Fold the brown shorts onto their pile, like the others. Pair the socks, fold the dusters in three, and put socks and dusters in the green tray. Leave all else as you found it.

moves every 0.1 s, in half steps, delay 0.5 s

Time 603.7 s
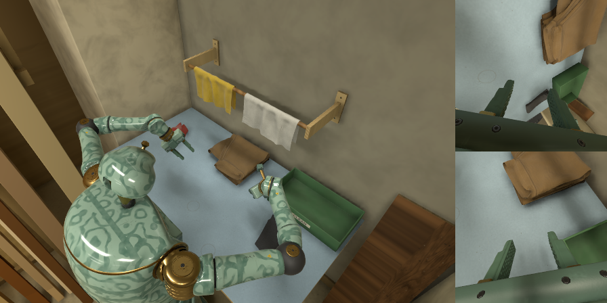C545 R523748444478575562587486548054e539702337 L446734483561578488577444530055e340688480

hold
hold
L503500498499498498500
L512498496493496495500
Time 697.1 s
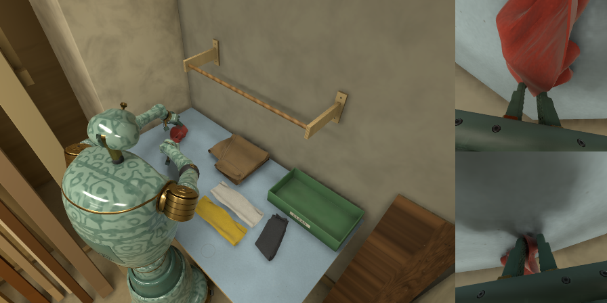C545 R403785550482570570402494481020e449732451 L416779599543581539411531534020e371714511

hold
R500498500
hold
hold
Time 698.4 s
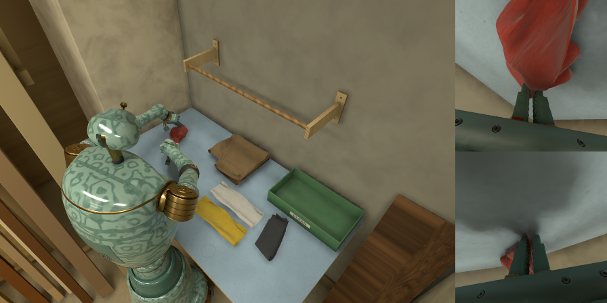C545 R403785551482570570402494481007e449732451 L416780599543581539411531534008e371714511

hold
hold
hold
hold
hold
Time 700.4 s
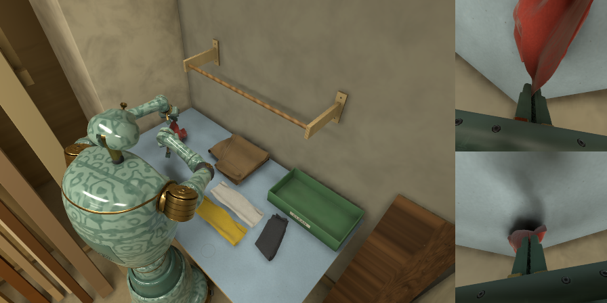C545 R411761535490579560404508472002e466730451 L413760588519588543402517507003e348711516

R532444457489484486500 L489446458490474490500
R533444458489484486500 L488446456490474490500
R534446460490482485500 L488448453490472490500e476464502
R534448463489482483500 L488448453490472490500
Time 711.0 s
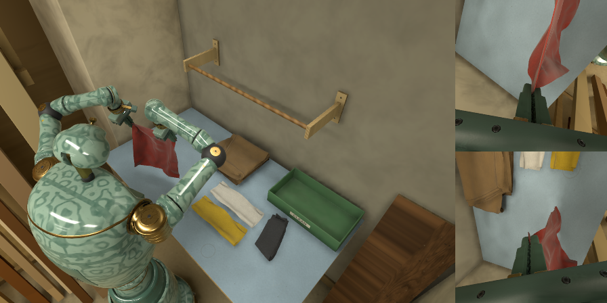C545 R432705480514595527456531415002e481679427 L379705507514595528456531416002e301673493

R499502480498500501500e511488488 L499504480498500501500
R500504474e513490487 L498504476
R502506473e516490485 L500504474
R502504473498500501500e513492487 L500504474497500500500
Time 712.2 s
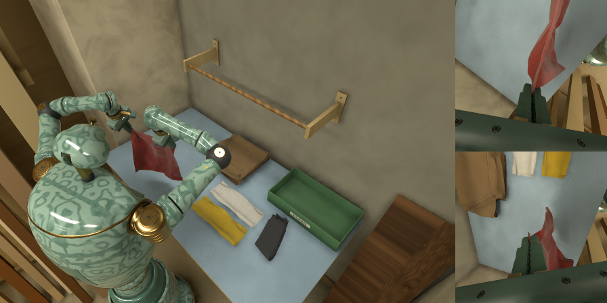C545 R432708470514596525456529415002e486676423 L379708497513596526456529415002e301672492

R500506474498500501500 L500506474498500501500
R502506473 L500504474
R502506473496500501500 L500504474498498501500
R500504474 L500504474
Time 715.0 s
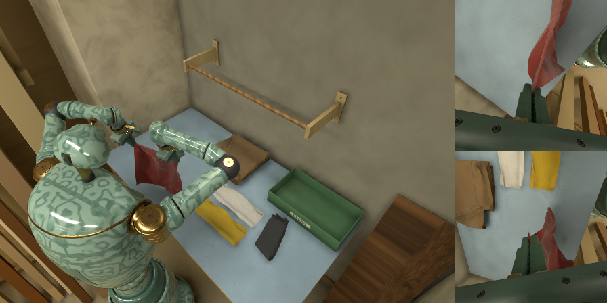C545 R436720460512596523456526414002e493683416 L383720487512596524456527414002e307674495

R517536530505500496500 L515536532506500498500
R518534529506500495500 L517534530508500497500
R518534529508500497500e492554496 L517534530508500497500
R517536530508500497500 L515534532508500497500
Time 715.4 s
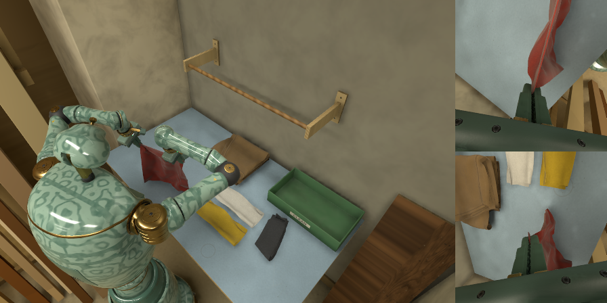C545 R440728468515595529457532416002e493695417 L387728495515595528456532416002e308682497

R518536532508500497500 L515534532506500495500
R518534532508500497500 L516534533506500495500
R519534531508500497500 L516534533508500497500
R519534531506500495500 L515534532508500497500
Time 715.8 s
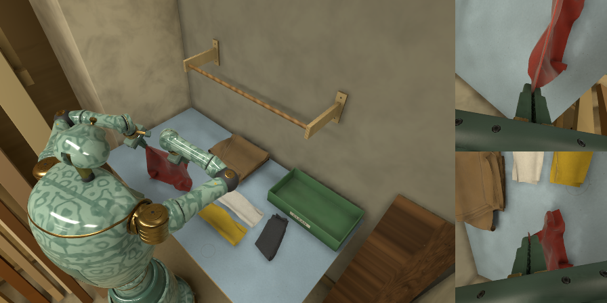C545 R444735474517593532457536417002e493702417 L390735501516593532457536417002e309687497

R518534532508500497500 L515534532508500497500
R518534532509500495500 L516534533508500497500
R519534531509498495500e485540491 L516532533508500497500
R519534531 L515532532508500497500
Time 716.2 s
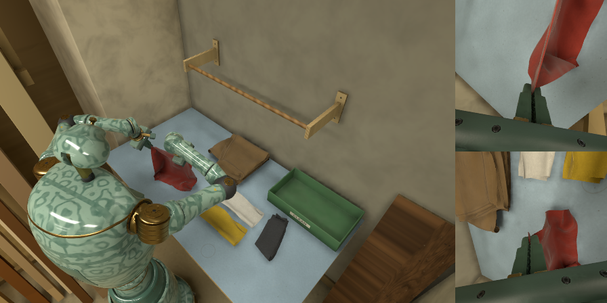C545 R448744481519591536458541419002e490715416 L394744509519591536458541419002e311695498

R518532532506500498500 L515534532
R518532532 L516534533505500496500
R517532530505500496500 L515532532
R514526524 L511524527503500498500
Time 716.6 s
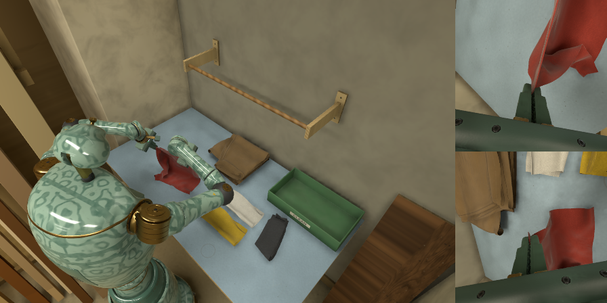C545 R451752488521589541459546421002e487723414 L398752516521589541459546421002e313701498

R511518517504500499500 L508518519504498499500
R506508508 L503508510
R504500502502500499500
hold
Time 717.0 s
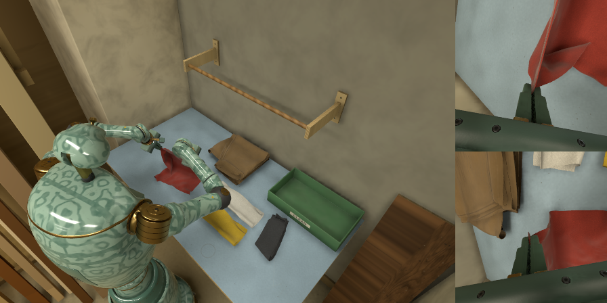C545 R454758494522588543460548422002e485727414 L401758522523587543460548422002e315705497

hold
R502498499
L500498500500500500500
R499494496 L498494497501504502500
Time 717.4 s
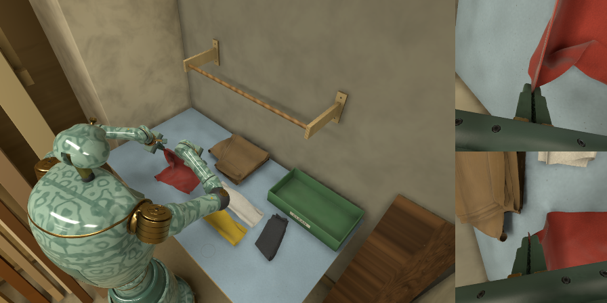C545 R456762498523587544460550423002e483729414 L402762525523587545460550423002e317708497

R495488491498500501500 L495488494501510504500
R492480483 L492480486502518509500
R491474479497500502500 L489474480503524513500
R488472476 L488470479502528516500
R487470474497500502500 L488470476502530516500
R486470473494500502500 L488470476502530516500
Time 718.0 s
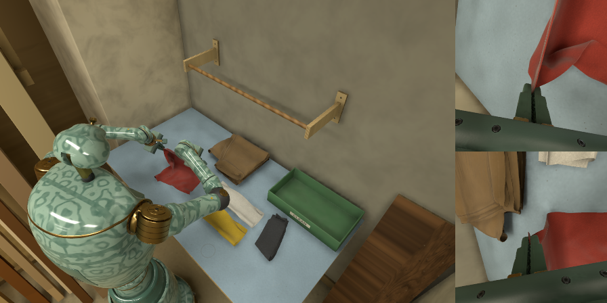C545 R456762497523587544460550423002e483729414 L402762525523587544459550424002e317708497

R486468473 L488470476504528517500
R486468473497502502500 L487468474504528517500
R486468473495502504500 L487468474502530516500
R486468473494500502500 L487468474501530514500
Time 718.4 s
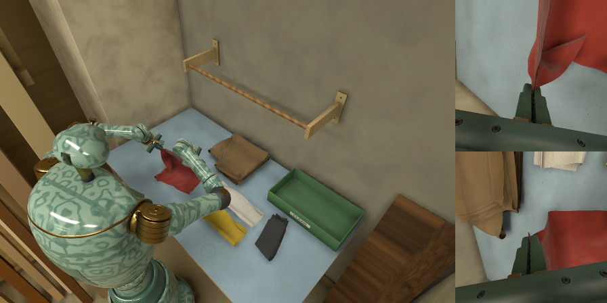C545 R454757494522588543460548422002e485727414 L400757521523588542443547432002e315705498

R485468471494500502500 L487468474501530514500
R485468471495500504500 L488468472503530513500
R485466471495500504500 L488468472504530515500
R483464470494500502500 L488466472504530515500
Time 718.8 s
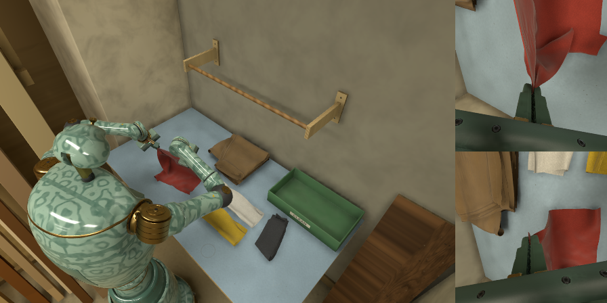C545 R451751488521589540459545421002e487724414 L398751516521589540425541448003e314700498

R483464470494500502500 L488466472501530514500
R483464470495500504500 L486466470501528514500
R483464470495500504500 L488464472503530513500
R483464470495500504500 L488464472503530513500
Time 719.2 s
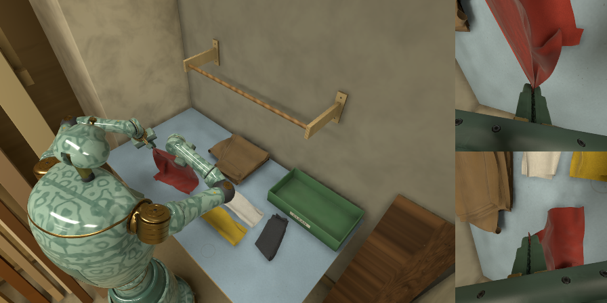C545 R448745482519591537458542419002e489717415 L396745511520591537412533467003e312696498

R485466471494500502500e505462503 L486466473503530513500
R485466471492500503500 L488468472503530513500
R485466471 L488468472503530513500
R485466471495500504500 L488468472503530513500
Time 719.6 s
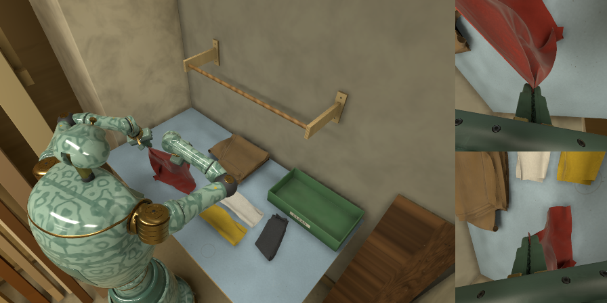C545 R444738476518592534457538418002e491708417 L393738505519592535404524488003e311691498

R483466470495500504500 L486468470503530513500
R485468471492500503500 L488470472504532512500
R486468473494500502500 L487468474504532512500
R486464476495500504500 L488466476503530513500
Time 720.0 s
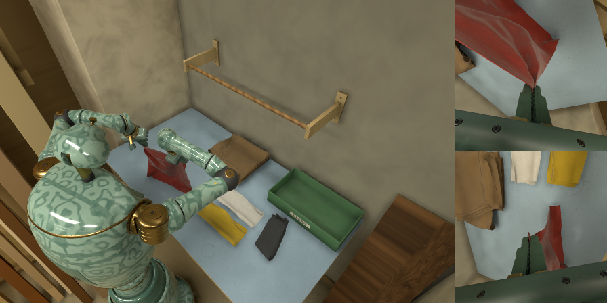C545 R441730469516594530457533416002e493697417 L390730498518593533402514513003e310684497

R487462477495500504500 L491464479502530512500
R492458481495500504500 L495460484503530510500
R493454485495500504500e496460495 L496456488504532512500
R494456489e496470498 L498458491505528509500
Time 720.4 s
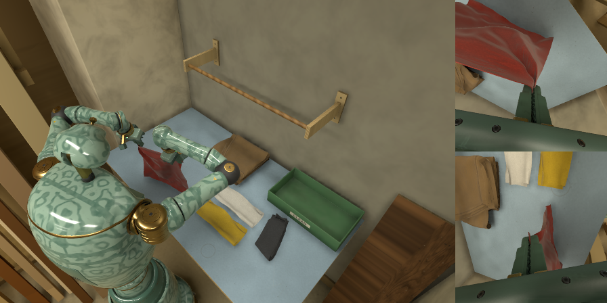C545 R438723463514596526456529415002e493688417 L387723492517593532407505536003e309680497

R497464492498500501500 L498466494503522508500
R499478496 L499478498502512506500
hold
R502496499
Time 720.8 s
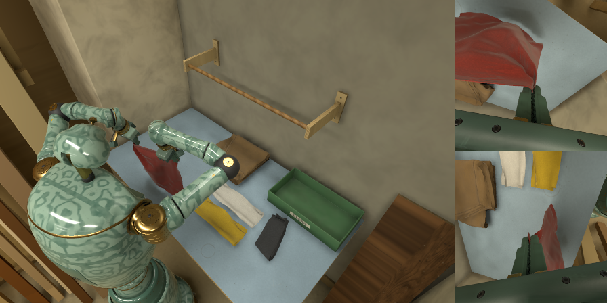C545 R436716459512596523456526414002e493682416 L386716488516594530415498553003e309676496

hold
hold
hold
hold
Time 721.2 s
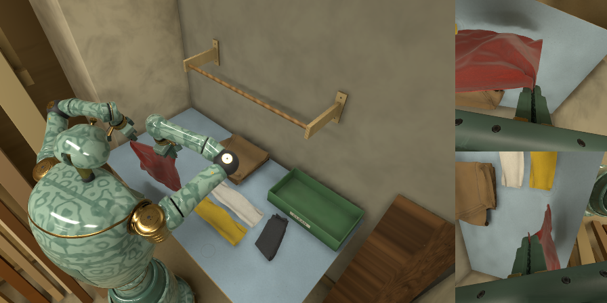C545 R435709457511597522455525414002e492676416 L386709487516594530425492566003e310672495

hold
hold
hold
hold
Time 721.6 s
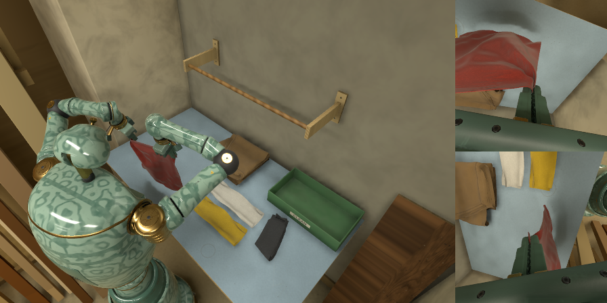C545 R435709457511597522456525414002e492676416 L386709487515594530425491566003e311671495

hold
hold
hold
hold
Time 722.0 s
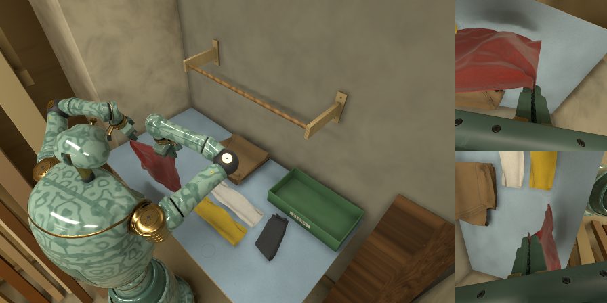C545 R435709457511597522455525414002e492676416 L386709487515594530425491566003e311671495

hold
hold
hold
hold
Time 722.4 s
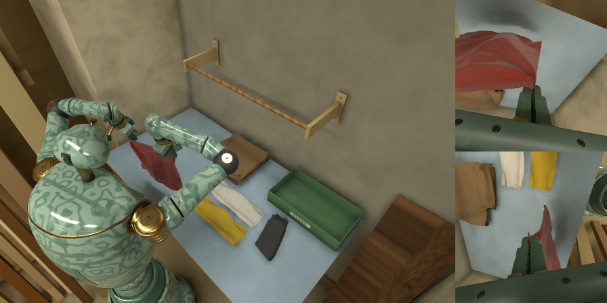C545 R435709457511597522455525414002e492676416 L386709487515594530425491566003e311671495

hold
hold
L497500500
R499502496498500501500 L498502497
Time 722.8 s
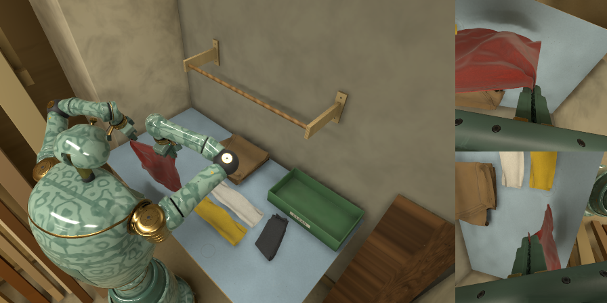C545 R435709457511597522455525414002e492676416 L386709487515594530425491566003e311671495

R497506492496500501500 L495506494497498500500
R496510488494500502500 L493510491494496502500
R494512487495500504500 L490512487492494503500
R493512485495500504500 L490514485492494503500
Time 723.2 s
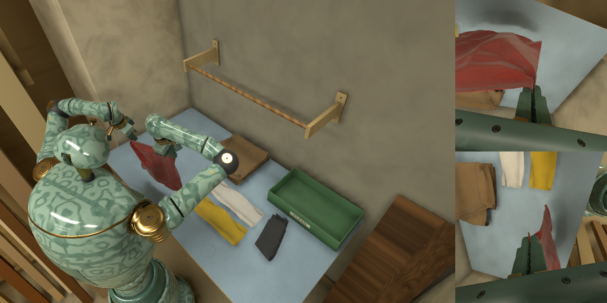C545 R435709457511597522455525414002e492676416 L386709487515594530425491566003e311671495

R492512483494500502500 L490514485492494503500
R492514483494500502500 L490514485490494503500
R492514483495500504500 L489514486490494503500
R493514485494500505500 L490514485492494503500
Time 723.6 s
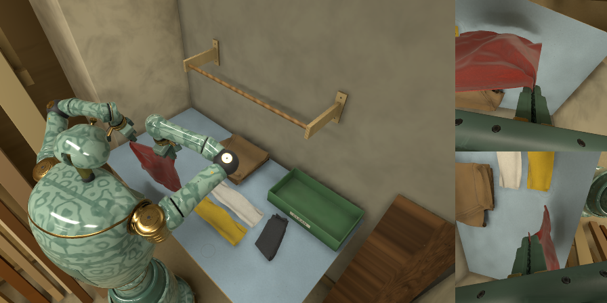C545 R434710456511598519455522413002e492676416 L385710485515595528424492565003e310672495

R493512485492500503500 L490514485492494503500
R493512485494500502500 L490514485491494502500
R492512483495500504500 L490514485491494502500
R494510487495500504500 L493512488494496502500
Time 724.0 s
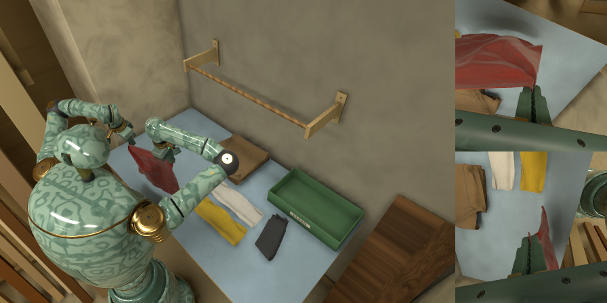C545 R433713453509598516455518413002e493677416 L383713482512597523422495562003e310672495

R495508491 L495508491495498504500
L496504495497498502500
hold
R500500497
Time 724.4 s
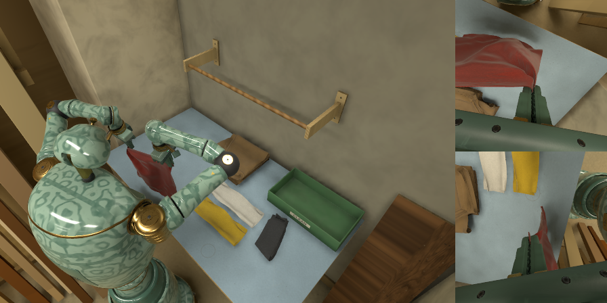C545 R431716450507599512455513412002e493678416 L381716479509598517420497559003e309672495

hold
hold
hold
hold
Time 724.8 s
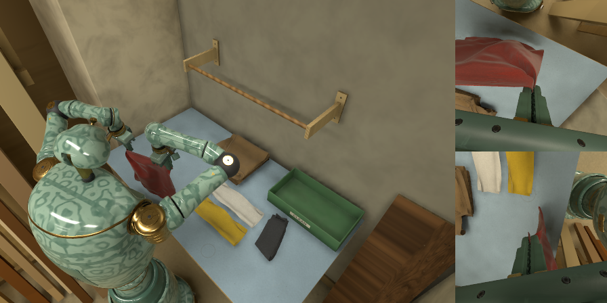C545 R430718448505599510454511412002e493680416 L380717477507599514419498558003e309673495

R500500500 L500502500
R503508508 L503510508502500499500
R510518515502500499500 L507518515503500498500
R514526524505500496500e502532503 L513526526506500498500
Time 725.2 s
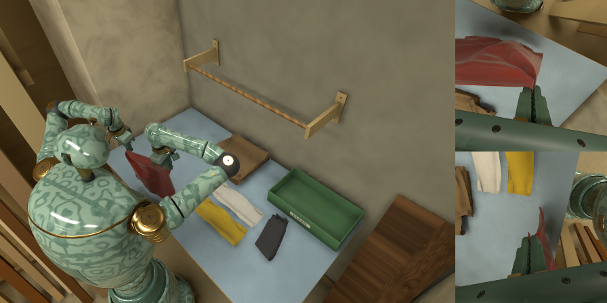C545 R430718447505599510454511412002e493680416 L380717477507599514418498558003e309673495

R518530529508500497500e504544502 L516532533508500497500
R520532535508500497500 L519534536508498497500
R522532537509500495500 L517532538508498497500
R522532537509500495500 L518532539509500495500
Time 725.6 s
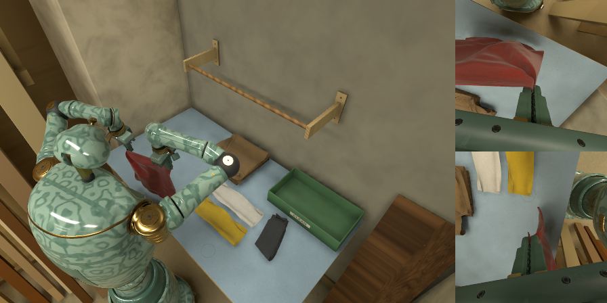C545 R430719448505599510454511412002e493681416 L381719478508599514418498558003e309675496

R522532537509500495500 L517534538509500495500
R520532535508500494500 L517534538509500495500
R520534535511500494500 L516534536511500494500e504542502
R521536532511500494500 L516536536511500494500e504546502
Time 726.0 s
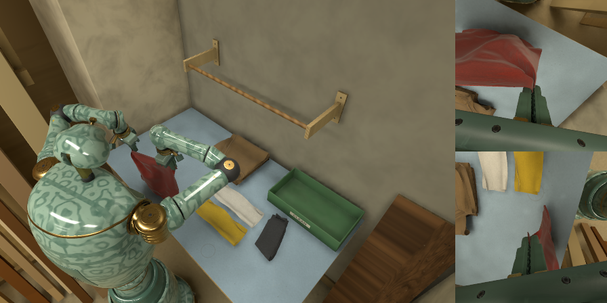C545 R434725455507599514455516412002e494690417 L384725484509598519418497557003e311681497

R521538532509500495500 L516538533511500494500
R521538532509500495500e492556496 L516538533510498497500
R521536532511500494500e489556493 L515538534510498497500
R519536531511502494500e489552493 L515538534509500495500
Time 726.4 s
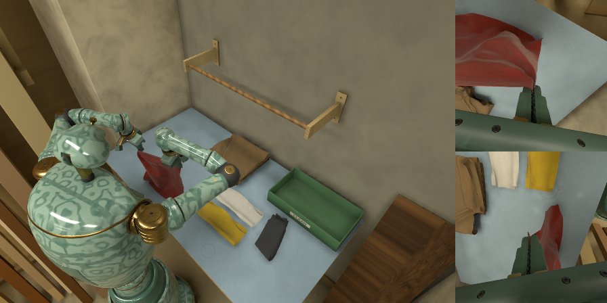C545 R438732463511597520456523413002e493698417 L388732492513596524418496558003e312688498

R519538531511500494500e488550492 L513538533511500494500
R521538532508500494500e487550490 L515538534509500495500
R521536532508500494500 L516536536509500495500
R521536532509500495500 L515536534510500497500
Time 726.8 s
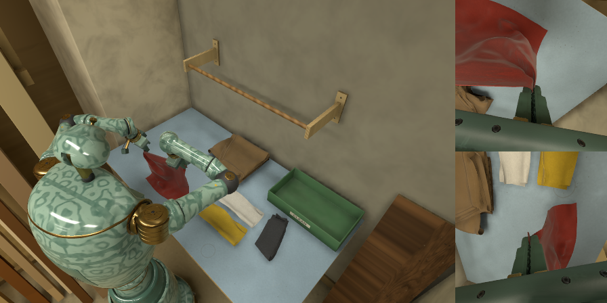C545 R441739469513596526456529415002e492706416 L392739498516594530418495557003e313695498

R521536532509500495500 L512538534510500497500
R522536531509500495500 L513538536509500495500
R522536531511500494500 L515538534509500495500
R521536532509500495500 L515538534509498495500
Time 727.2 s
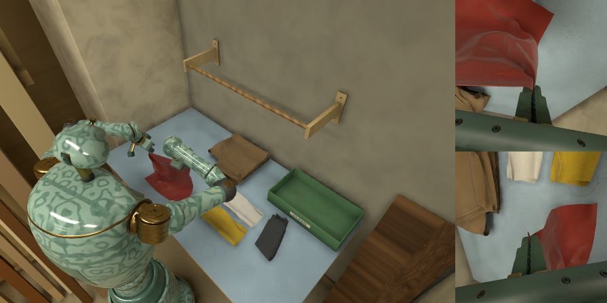C545 R445747477517593532457536417002e489719415 L396747506519591536418495557003e314703497

R522536531508500494500 L512536534509498498500
R522536531508500494500 L512538534509500498500
R521534529506500495500 L513536533508500497500
R517528525506500498500 L510530528506500498500
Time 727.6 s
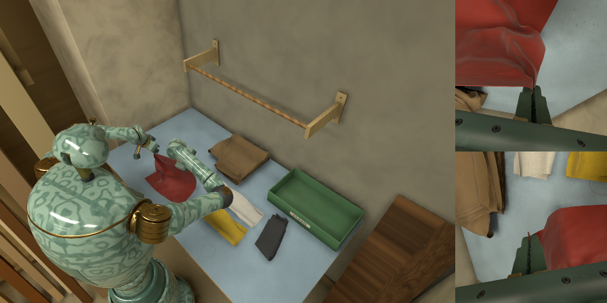C545 R448754483519591537458541419002e487725413 L399754512522589541418494557003e315708497

R514520517506500498500 L505522522504500499500
R509510508
R506504501 L497506505
L497502502
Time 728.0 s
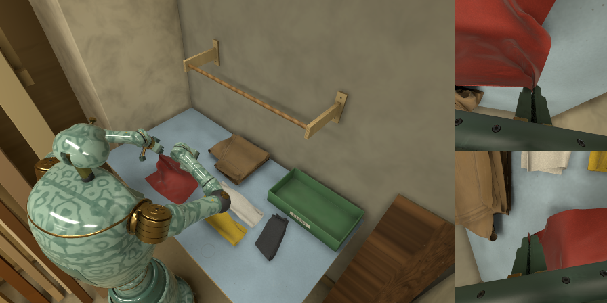C545 R452763491522588542460547422002e483731412 L403763520524585546418493556003e317715495

hold
hold
hold
hold
